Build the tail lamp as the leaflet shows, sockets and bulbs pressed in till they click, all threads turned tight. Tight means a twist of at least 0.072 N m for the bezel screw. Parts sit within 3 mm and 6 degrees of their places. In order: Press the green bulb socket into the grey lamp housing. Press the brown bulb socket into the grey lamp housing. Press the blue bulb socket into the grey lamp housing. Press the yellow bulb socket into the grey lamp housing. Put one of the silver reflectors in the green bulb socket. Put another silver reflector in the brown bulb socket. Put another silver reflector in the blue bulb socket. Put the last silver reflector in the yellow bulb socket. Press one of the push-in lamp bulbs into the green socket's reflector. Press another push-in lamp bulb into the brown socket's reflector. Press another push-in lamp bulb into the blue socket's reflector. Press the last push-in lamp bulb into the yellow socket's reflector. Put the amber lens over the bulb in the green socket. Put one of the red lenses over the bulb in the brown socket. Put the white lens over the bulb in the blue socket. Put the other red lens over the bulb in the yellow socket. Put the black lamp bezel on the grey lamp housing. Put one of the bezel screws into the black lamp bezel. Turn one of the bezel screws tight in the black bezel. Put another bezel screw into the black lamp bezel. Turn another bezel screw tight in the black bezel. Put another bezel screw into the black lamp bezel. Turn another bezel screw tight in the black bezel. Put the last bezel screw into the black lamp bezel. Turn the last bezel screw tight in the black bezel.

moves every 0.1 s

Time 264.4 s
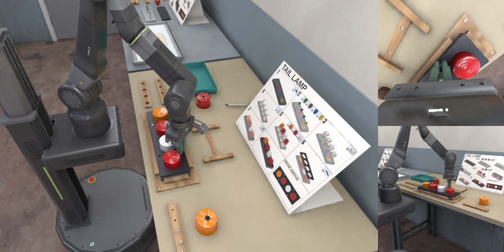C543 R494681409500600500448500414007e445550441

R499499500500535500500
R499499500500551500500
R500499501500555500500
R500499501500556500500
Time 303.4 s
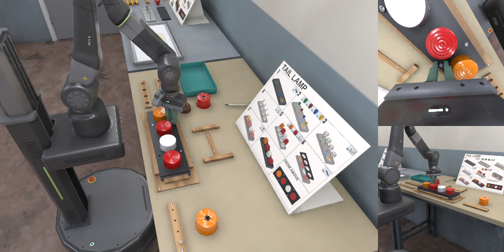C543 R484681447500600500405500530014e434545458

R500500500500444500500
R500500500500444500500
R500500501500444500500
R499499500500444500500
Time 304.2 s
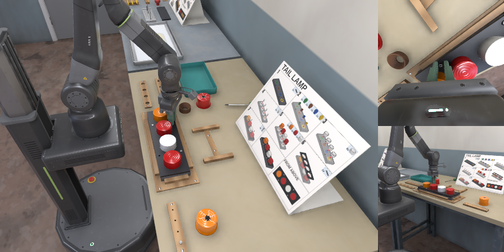C543 R485681447500600500478500403014e434545458

R499499500500479500500
hold
R499500500500499499500
hold
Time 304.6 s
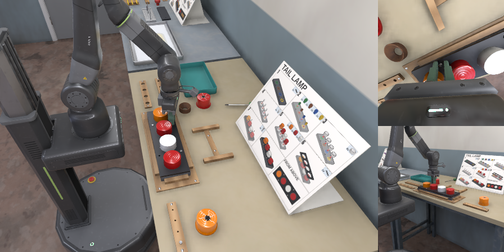C543 R484681447500600500489500401014e434545458

hold
R500499501500501500485
hold
hold
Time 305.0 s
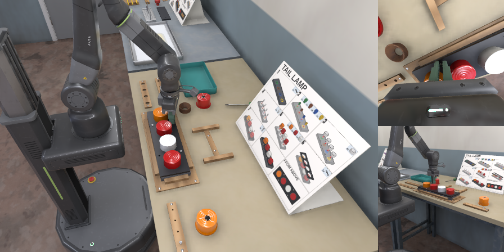C543 R484681447500600500488500401008e434545458

hold
hold
hold
R499500499500512500500
R499500499500534500500
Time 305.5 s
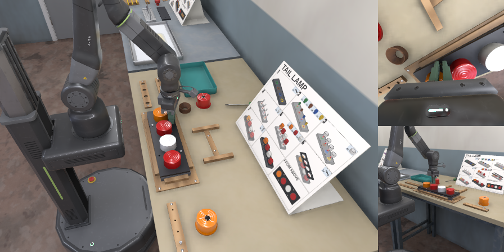C543 R484681447501600500474500403007e434545458

R499500499500551500500
R499500499500556500500
R499500500500556500500
R500500500500556500500
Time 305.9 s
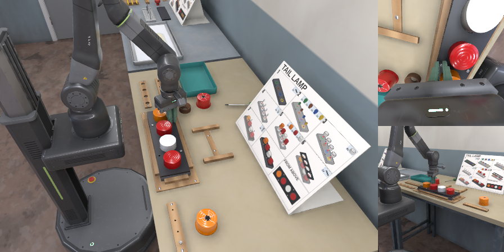C543 R484681447501600500412500453007e434545458

R500500500500556500500
R500500500500556500500
R500500500500556500500
R500500500500556500500
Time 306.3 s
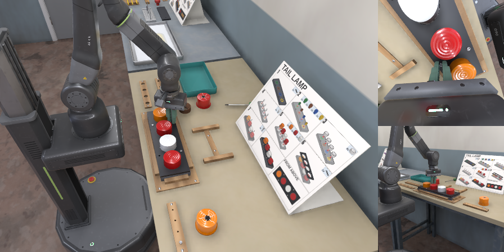C543 R484681447500600500406500534007e434545458

R500500500500556500500
R500500500500556500500
R500500500500556500500
R501500500500556499500
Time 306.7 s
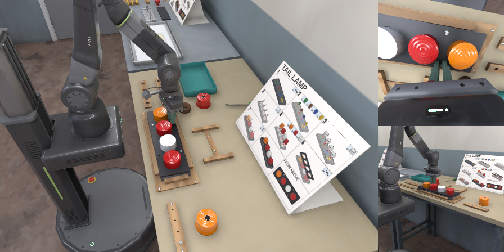C543 R484681447500600500462500593007e434545458

R501500500500556499500
R501500500500556499500
R501500500500556499500
R501500500500556499500
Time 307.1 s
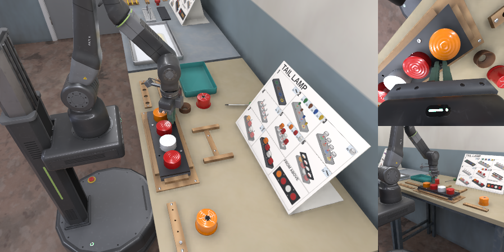C543 R484681447500600500544500590007e434545458

R501500500500556499500
R501500500500556499500
R501500500500556499500
R501500500500556500500
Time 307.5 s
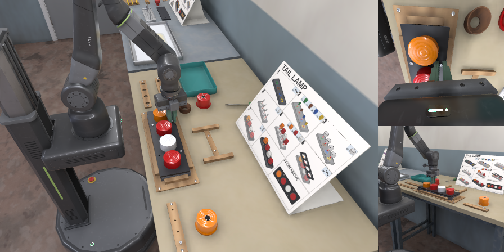C543 R484681447500600500596500528007e434545458

R500500499500556500500
R500500499500556499500
R500500500500557499500
R500500500500557499500
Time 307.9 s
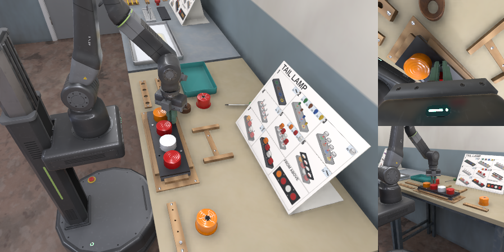C543 R484681447500600500585500447007e434545458

R500500500500556500500
R500500500500556500500
R500500500500543500500
R500500500500521500500
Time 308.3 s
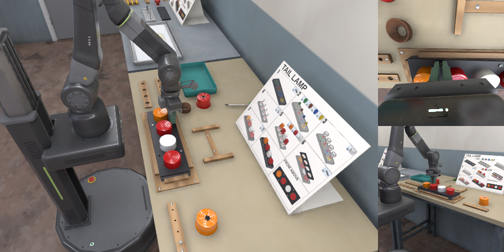C543 R484681447500600500531500405007e434545458

hold
hold
R500500500500500499510
R500500500500500499507
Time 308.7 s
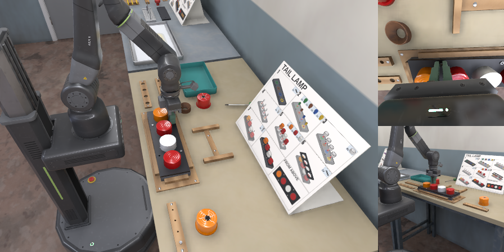C543 R484681447500600500530500404007e434545458

hold
hold
R499500500500496500500
R499500500500477500500
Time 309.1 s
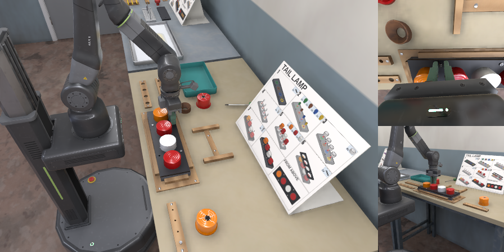C543 R485681447500600500536500407014e434545458

R499500500499456500500
R499500500499446500500
R499500501500444500500
R500499500500444500500
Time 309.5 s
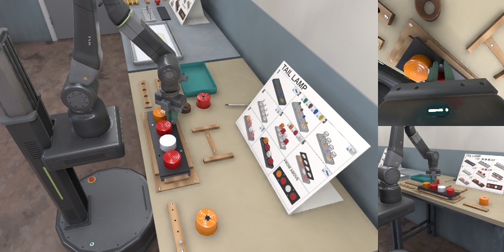C543 R484681447501600500592499460014e434545458

R500499500500444500500
R499500500500444501500
R499500500500444501500
R500500500500444500500
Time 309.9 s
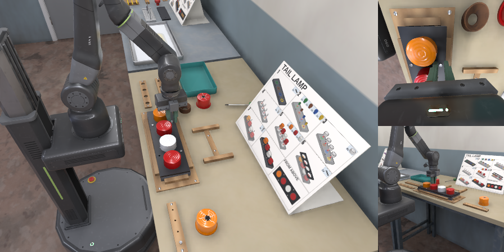C543 R484681447500600500591500541014e434545458

R500500500500444500500
R499500500500444500500
R499499500500444500500
R499499500500444500500
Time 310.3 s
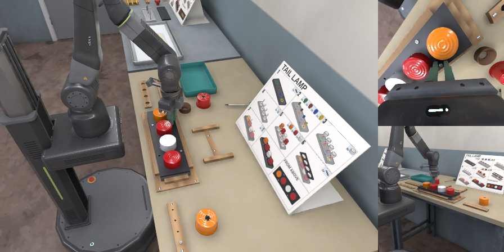C543 R484681447500600500530500595014e434545458

R500500500500444500500
R500500500500444500500
R499500500500444500500
R499499500500444500500
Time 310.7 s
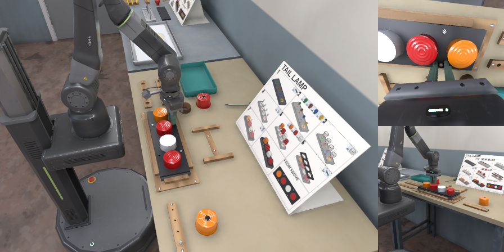C543 R484681447500600500450500586014e434545458

R500499500500444500500
R500500500500444500500
R499500500500444500500
R499500500500444499500
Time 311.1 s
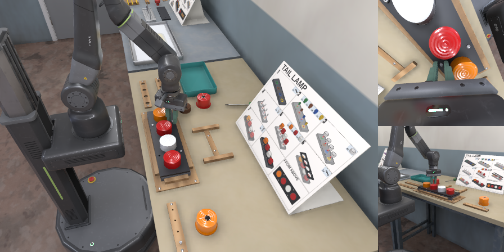C543 R484681447500600500402500520014e434545458

R499500500500444499500
R499499500499444500500
R500499500499444500500
R500500501500444500500
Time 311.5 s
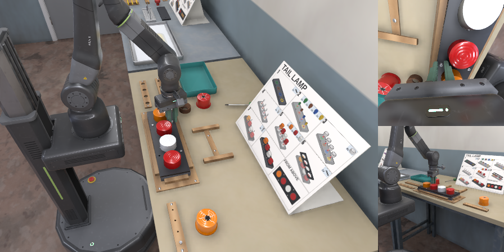C543 R484681447500600500419500441014e434545458

R500500500500444500500
R499500500500444500500
R499499500500448500500
R499499500500467500500
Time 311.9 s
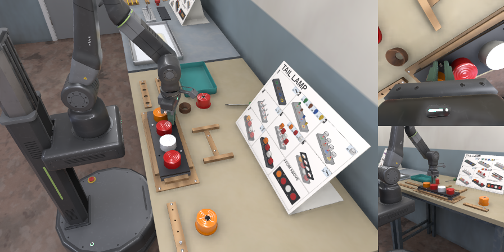C543 R484681447500600500484500401014e434545458

R500500500500488500500
hold
hold
R499499500500500500485
